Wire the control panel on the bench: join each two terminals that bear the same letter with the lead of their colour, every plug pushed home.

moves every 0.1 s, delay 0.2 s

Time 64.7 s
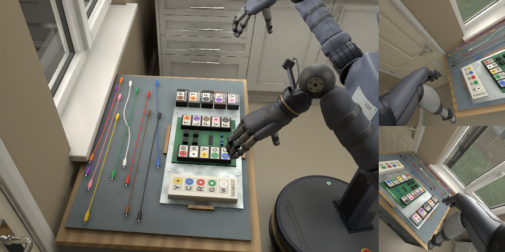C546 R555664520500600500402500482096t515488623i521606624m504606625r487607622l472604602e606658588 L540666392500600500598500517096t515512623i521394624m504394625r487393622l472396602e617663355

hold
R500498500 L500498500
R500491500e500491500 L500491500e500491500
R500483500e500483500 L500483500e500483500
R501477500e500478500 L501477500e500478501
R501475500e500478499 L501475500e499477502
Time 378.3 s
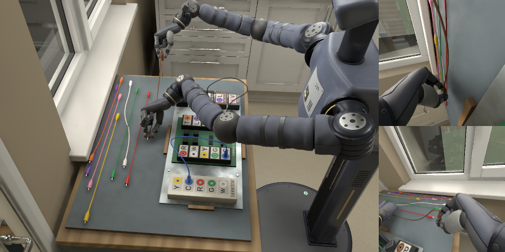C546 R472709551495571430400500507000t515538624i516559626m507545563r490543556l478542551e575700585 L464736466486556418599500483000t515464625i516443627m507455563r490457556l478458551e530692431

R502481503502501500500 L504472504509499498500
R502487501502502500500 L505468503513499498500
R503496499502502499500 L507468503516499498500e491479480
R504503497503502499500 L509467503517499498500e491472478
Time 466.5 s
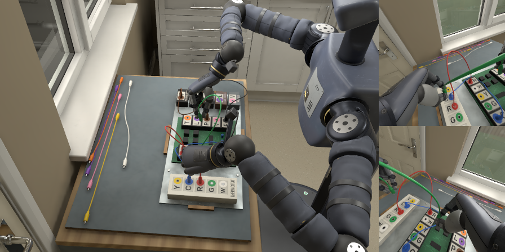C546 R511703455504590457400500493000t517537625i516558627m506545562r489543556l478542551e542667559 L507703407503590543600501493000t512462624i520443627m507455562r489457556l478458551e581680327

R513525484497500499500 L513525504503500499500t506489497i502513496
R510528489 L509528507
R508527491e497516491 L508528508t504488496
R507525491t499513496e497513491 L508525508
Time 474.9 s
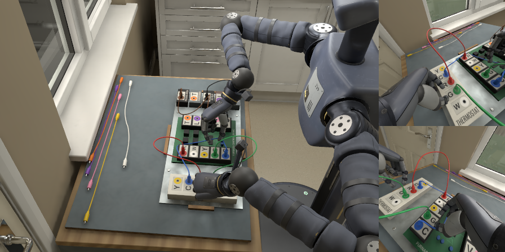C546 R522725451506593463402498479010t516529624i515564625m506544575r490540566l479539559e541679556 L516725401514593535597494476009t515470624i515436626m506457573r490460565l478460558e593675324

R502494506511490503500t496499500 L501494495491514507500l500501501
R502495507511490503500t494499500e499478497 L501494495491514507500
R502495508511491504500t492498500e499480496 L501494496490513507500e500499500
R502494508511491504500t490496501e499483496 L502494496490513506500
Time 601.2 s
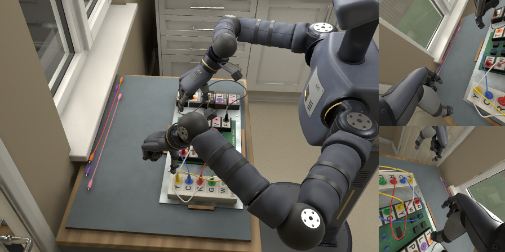C546 R501697465494599513413501451043t515506625i515585626m506543575r490540566l479539560e536676547 L480697404492599488579499439041t515494625i515420626m506456575r490460566l479461559e558668338

R457504530505501503500t500509500i500488500 L466503511495499504500t500490500i500511500
R457504530505501503500t500509500i500488500 L466504511495499504500t500491500i500506500
R458506531505501503500t500509500i500494500 L466506511495499504500t500489500i500504500
R458505531505500503500t500507500 L466505511495499504500t500499499i500503499
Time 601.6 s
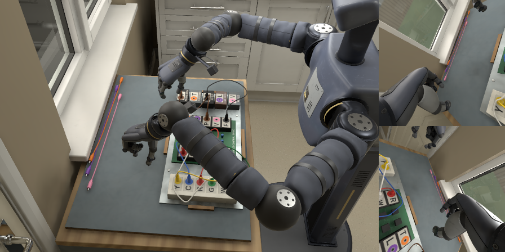C546 R482698478490597521412501452023t515519625i515570626m506543574r490540566l479539560e538674551 L465698408487597480580499440021t515481625i515434626m506456574r490460566l479461559e548665347

R458505530505500504500t500504499i500494499m500500499r500500499l500500499 L466504511496499504500t501495499i501507498m500500499r500500499l500500499
R458506530505501504500t500503500i500497500m500501500r500500501 L466505511496499505500t500498500i500501500m500500499r500499500l500499500
R460509528505501503500t500504499i500496499r500501500 L468509511495499505500t500494499i500504499r500500499
R462514526506501503500t500509498i501493498m500500498r500501498l501500499 L470514510495499504500t501490498i501508498m500500497r500500497l500500498
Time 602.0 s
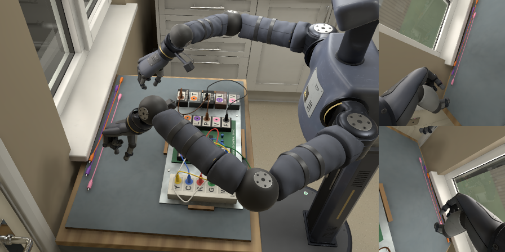C546 R463700492486595528412501453012t515527624i516564625m506543574r490540566l478539559e538674552 L449700413482595474581499441012t515475624i516439624m506456574r490460565l479461559e538666358

R465522524506501504500t499502500i499501500m500499500r499500500l501500501e497503493 L472521509495499504500t500499500i500499500m500500501r500500501l500501500
R468527522505501504500m500500501r500499501l500500501 L474526509495499504500t500497500i500501500m500501500r500500501l501500500
R469529521505501504500 L475530509495499504500t500503502i499493502m500500502r500500502l500500501
R470531520505501503500 L476531508495499505500t500501501i499495501l500500501
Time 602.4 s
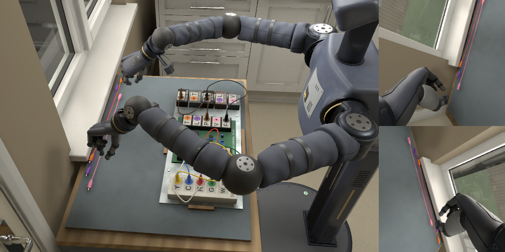C546 R447707504483591537411501454005t515532624i516561625m506543573r490540565l479539559e537675549 L436707417478591466582499443004t515469623i516442624m506456573r490460565l478461559e531668370

R472531519505501503500i500501500 L477530507496499505500e491510526
R475528516505500503500 L479527507496499504500e494511527
R481520512503500503500 L485519505497500503500e494510522
R488514508502500502500 L491513504498500502500
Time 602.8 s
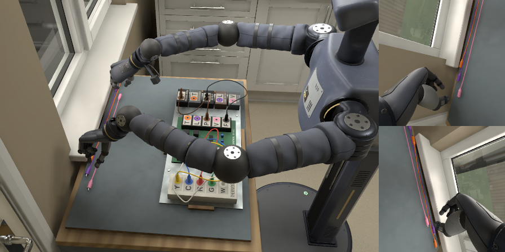C546 R434720513480588544410501456009t515530624i515563625m506544575r490540566l478539560e535680543 L425720420473587460583500444008t515470625i515437625m506456574r490460566l478461560e527673382

R494507503 L496505501
L499501500
hold
hold
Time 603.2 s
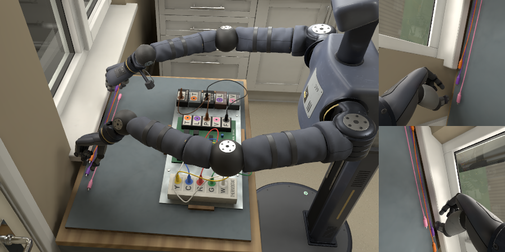C546 R429725517478586546410501456009t515530624i515563625m506544575r490540566l478539560e534682538 L422725421471586457583500444008t515470625i515437625m506456574r490460566l478461560e525677390

hold
hold
hold
R503504497503500502500 L503505500496500502500
R506511495507501504500 L506512501493499504500
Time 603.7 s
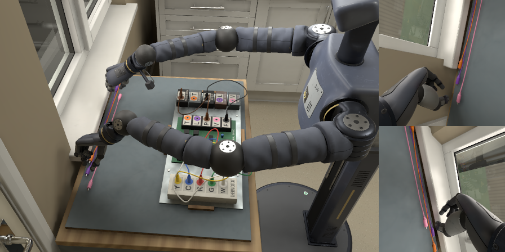C546 R429725516478586546410501456009t515530624i515563625m506544575r490540566l478539560e534682538 L422725421471586457583500444008t515470625i515437625m506456574r490460566l478461560e525677390

R509518492512501506500 L509520502489499507500
R509522489515501507500 L510523502487499508500
R505521490512501506500 L506522502489499507500
R500518493508500505500 L500518502492499505500
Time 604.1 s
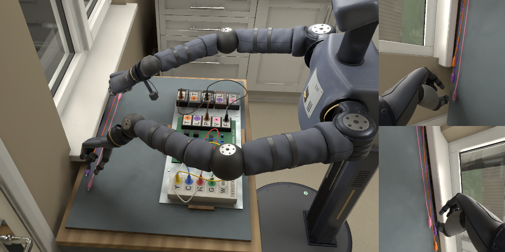C546 R432731514473577557410500457009t515530624i515563625m506544575r490540566l478539560e535685539 L424731421465577447584500445008t515470625i515437625m506456574r490460566l478461560e525679388

R495514498 L495515502
R493512500 L494512501499500501500
R497510501 L497509500
R503507500 L503507500
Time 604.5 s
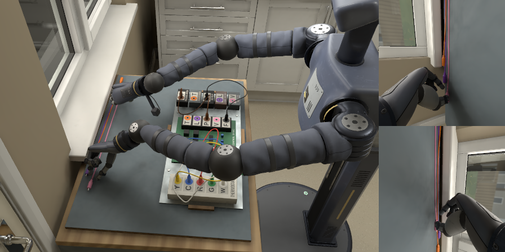C546 R431738512469570565410499457009t515530624i515563625m506544575r490540566l478539560e534690535 L424738422462569439584499446008t515470625i515437625m506456574r490460566l478461560e525683391

R511503499e502499510 L510504499
R517501499 L516501498
R522500499 L521500498t500501500
R526501498 L524500498
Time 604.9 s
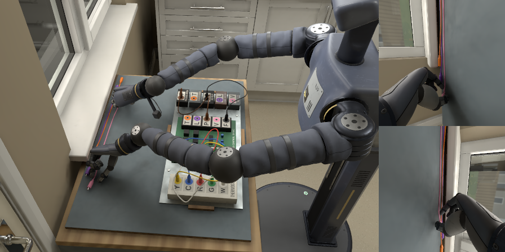C546 R433740512468570565410499457009t514530624i515564625m506544575r490540566l478539560e535691535 L426740422461569439584500446008t515469624i515437625m506456574r490460566l478461560e526685391

R526499498 L523499498e504496481
R523497499 L520497498e503493485
R514491500500501499500 L513491499500499499500
R505486501499502499500 L504486499501498499500
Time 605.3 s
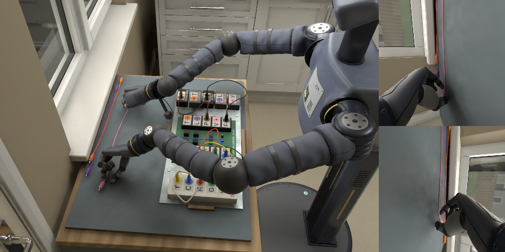C546 R444740511468569565410499457009t514530624i515564625m506544575r490540566l478539560e538692545 L436740421461569439584500446009t515470624i515437625m506456574r490460566l478461560e528684382

R498484503495506499500 L498484498505494498500
R495485505492509498500 L495485497508491497500
R493485507489511497500 L493485496510488496500
R493486509488513497500 L493486495512487496500
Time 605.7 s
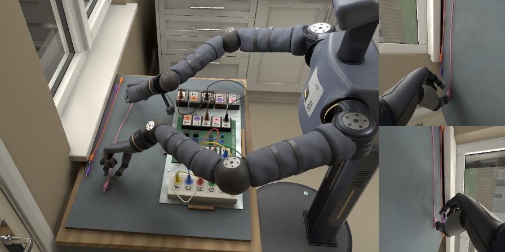C546 R446735512473573563407498462009t514530624i515564625m506544575r490540566l478539560e538690547 L437735420466573441587501451009t515470624i515437625m506456574r490460566l478461560e528680379

R494486509488514497500 L493486495512486496500
R494487509488514498500 L493486495512486496500
R494487509488513498500 L493487495512487496500
R494487509488513497500 L493488494511487496500
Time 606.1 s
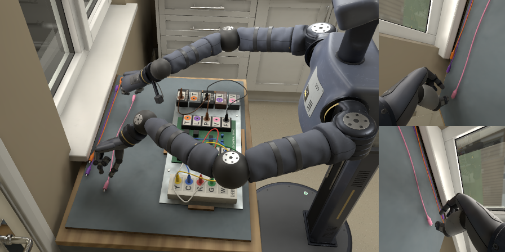C546 R443729515488584552402498481009t514530624i515564625m506544575r490540566l478539560e537687545 L435729418482584449595502470009t515470624i515437625m506456574r490460566l478461560e527678382

R495489507490511498500 L495490495509489497500
R497493505493508499500 L497492497507493498500
L498496498503496499500
R500498501
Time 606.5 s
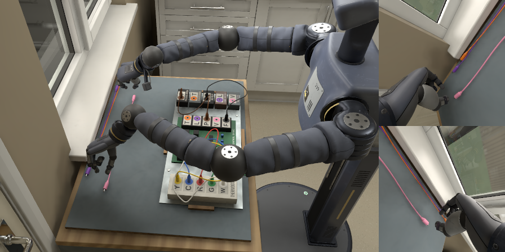C546 R442725519499592539400499499009t514530624i515564625m506544575r490540566l478539560e535684542 L433725416495592461599500487009t515470624i515437625m506456574r490460566l478461560e526677386

R500500500500500500500 L500500500500500500500
hold
hold
hold
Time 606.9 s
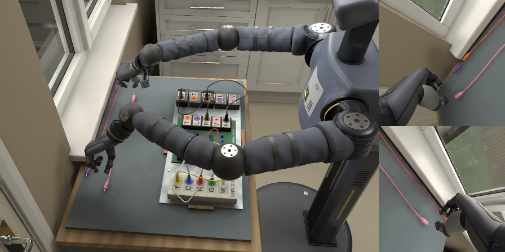C546 R441724519500593537400500501009t514530624i515564625m506544575r490540566l478539560e535684541 L432724416496593463599500489009t515470624i515437625m506456574r490460566l478461560e526676387

R501503500505499500500 L501503501495500501500
R501506499510499500500 L501507501490500502500
R502510498514498500500e497499491 L502510502486501502500
R502512498517498500500 L502512501483501502500e497501515
R502513497519498501500 L502513502481501502500
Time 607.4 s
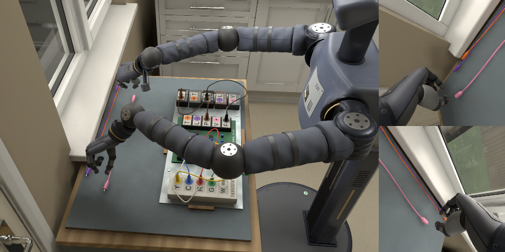C546 R442725519500590544400500500009t514530624i515564625m506544575r490540566l478539560e535684540 L433725416495590456599500489009t515470624i515437625m506456574r490460566l478461560e525677388

R503514497519498501500 L502513502481501503500
R503514498519498500500 L503515501481501502500
R502514499519498500500 L502514501482502502500
R502515498517498500500 L502515501483501502500
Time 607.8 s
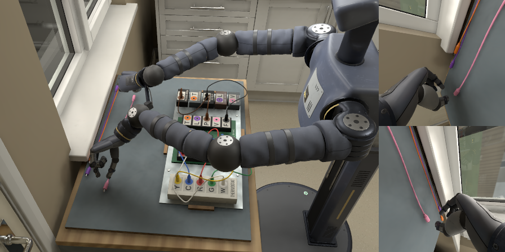C546 R442730519497575566400499497009t514530624i515564625m506544575r490540566l478539560e534686534 L433730416491574434599501488009t515470624i515437625m506456574r490460566l478461560e524679396

R502515499514499500500 L502515501486501502500
R502515499509499501500 L501515501491501501500
R501516500 L500515499
R500514500 L501514500
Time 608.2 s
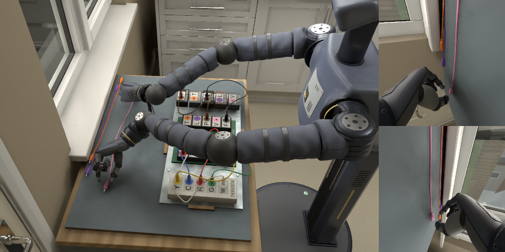C546 R443736519496556583400500495009t514530624i515564625m506544575r490540566l478539560e533690526 L434736416488556418599500486009t515470624i515437625m506456574r490460566l478461560e524684404

R500511500 L501512500
R501510500 L500510500
R501511500t501499500 L500512500t501500500i500499500
R499512500t502504500i501496500 Lt501496500i500504500
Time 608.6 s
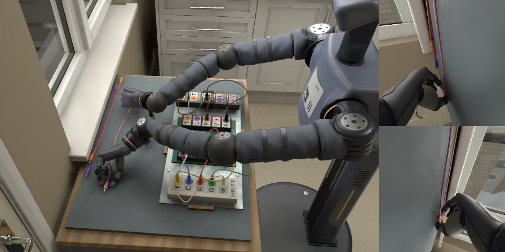C546 R443741519494553585400499494009t514530624i515564625m506544575r490540566l478539560e534693524 L434741416487553416599500485009t514470624i515437625m506456574r490460566l478461560e525688407

Ri501495500 Lt501496500
Rt502504500i501494500 Lt502495500i501505500
R499511501499500497500t502506500i501493500 Lt501495500i501507500
Ri501492499 Lt501495500i501508499
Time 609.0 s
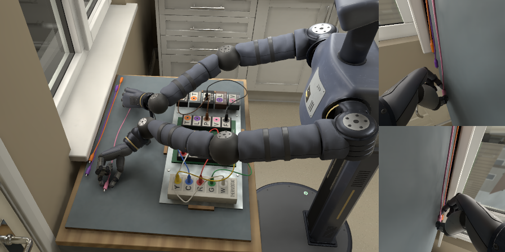C546 R444741519494552585400498494008t513531624i515565626m506544575r490540566l478539560e534694523 L434741416486552416599502485007t514468624i515436626m506456574r490460566l478461560e525689408

Rt501505500i501490499 Lt501495500i501509499
R499512501t501506500i501489499 Lt501495500i501510499
Rt501506500 Lt501497499i501507498
Rt501504498i501491497 Lt502492497i502512496m500500498r500500498l500500498
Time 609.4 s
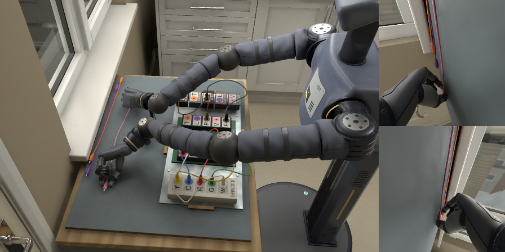C546 R444741519494552585400498494002t514536625i515562627m506544575r490540566l478539560e534694523 L434741416486552416599502485001t514464625i515439627m506456574r490460566l478461560e525689408

Rt502509496i502486495m500500498r500501498l501500498 Lt502487495i503517493m500500497r500500497l501500497
Rt503514494i504481492m500500497r500500497l501500497 Lt502487495i503519493m500500497
R499512501t503514495i504479493m500500497r500500497 Lt502487496i504520493m500500497r500500497l501499497
R499511501t502513495m500500497r500500497l501500497 Lm500500497r500500497
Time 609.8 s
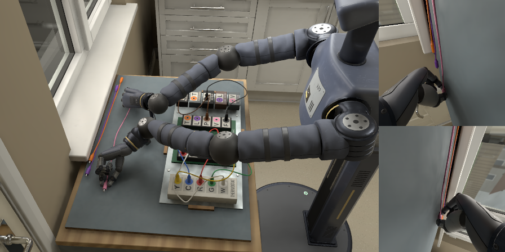C546 R444741519493552585400498494000t514538624i515561627m506544574r490540566l479539559e534694523 L434741416486552416599502485000t514461624i515439627m506456573r490460564l479461558e525689408

R500506501m500500497r500500497 L500507499m500500497r500500497l500500498
R500501501m500500497r500500497l500500498 L500501499m500500497r500500497l500500498
R499495501m500500497r500500497l500500498e499492504 L500496499
R500491500e498490503 L501492499m500500497r500499497l500499498
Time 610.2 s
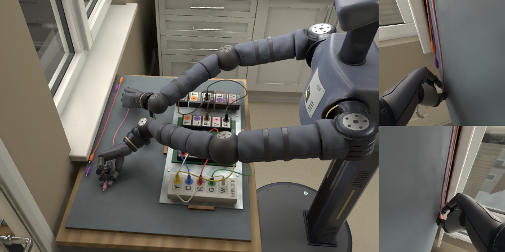C546 R443741519494552585400498494000t515539624i515561627m506544570r490540562l479539556e534694523 L434741416486552416599502485000t515461624i516439627m506456569r491460561l479460555e525688407

R501492500t502512496i501484494m500500497r500501497l500501498 L501492500
R502496501t502508498i500489496m500500497l500501498 Lt502490496i500514495m500500497l500499498
Rt502507498i501491497m500500497 Lt501494498i499510497m500499498r499499499l500499499
Rt502510497r499502500l500501500 Lt502493498i500509497r499498500
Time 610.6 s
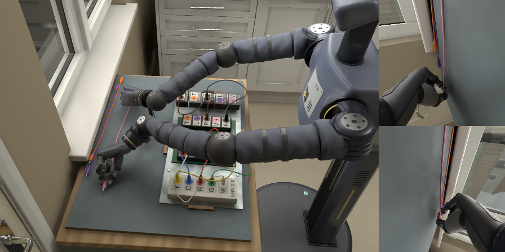C546 R443738519495553585400500494000t514537624i517558627m506544567r491540559l479540553e533691525 L434738415487553416599500485000t514462625i518441627m507456565r491459557l479460552e525686405

Lm500500501l500500501
R500500499m500500501
hold
hold
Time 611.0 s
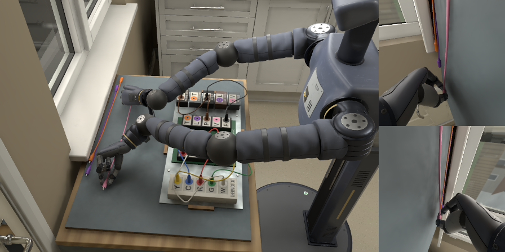C546 R443738519495553585400500494000t515536625i516558627m506544564r490542558l478541552e533691525 L434738416488553416599500485000t515464625i516442626m507455564r490458557l478459552e525686405

hold
R500494499499500500500t502513496i501489496m500500499 L501494501501500500500t501488496i501510497
R501487498497500499500r500500499l500500499 L501487502503500500500i501511497m500500499r500500499l500500499
R503478496494499499500t502513496m500501498l500501499 L502478504506499500500t501488496i502511496e498483491
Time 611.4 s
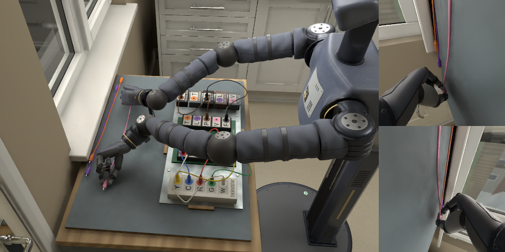C546 R443738519495553585400500494000t515536625i516558627m506544565r490542558l478541552e533691525 L434738416488553416599500485000t515464625i516442626m507456565r490457557l478459552e525686405

R505472496491498498500r500501498 L505472507509499499500i502512496m500499498l500499499
R510467498487498497500 L510467510513500499500t501488496i502513495r500499499
R514466498485497496500 L514466512516500498500t501489496i502512496
R517465498483497495500t502514495i502487496 L516465512517499498500t501488496i502513496
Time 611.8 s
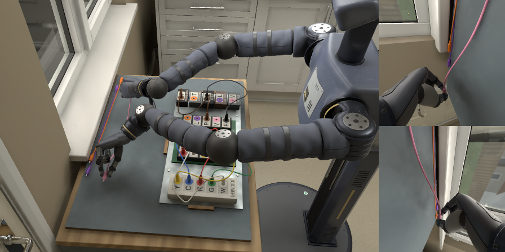C546 R445728517495562578400502492000t515537624i516559626m506545563r490543556l478542551e533686531 L436728418489562422599501486000t515463625i516441626m507455563r490458557l478458551e524680401

R519466499482497495500t502516494i503485495 L517466513518499498500i502511496
R520467500482496495500t502518493i503483494 L519467513518499497500t502486495i502514495
R521469501482496495500t502519493i503480493e511488529 L521469514518499497500t502484494i503516494e506484479
R526473502482497495500t502521492i503478492e513492530 L525474516518499498500t502482494i503518494
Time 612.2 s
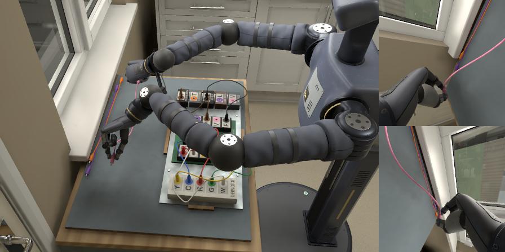C546 R453714516496580560401506485000t515538624i516559626m506545563r490543556l478542551e536680545 L443714425491580441599502487000t515463624i516442626m507455563r490457556l478458551e525672390

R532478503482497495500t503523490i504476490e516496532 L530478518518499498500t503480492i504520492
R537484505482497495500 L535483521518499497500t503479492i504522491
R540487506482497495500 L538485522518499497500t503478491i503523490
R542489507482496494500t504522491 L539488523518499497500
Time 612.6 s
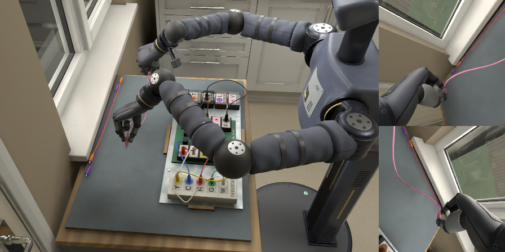C546 R465703515499593536403507478000t515538624i518559627m506545563r490543556l478542551e542676558 L455704433494594465599502488000t515462624i518442626m507455563r490457556l478458551e527667381

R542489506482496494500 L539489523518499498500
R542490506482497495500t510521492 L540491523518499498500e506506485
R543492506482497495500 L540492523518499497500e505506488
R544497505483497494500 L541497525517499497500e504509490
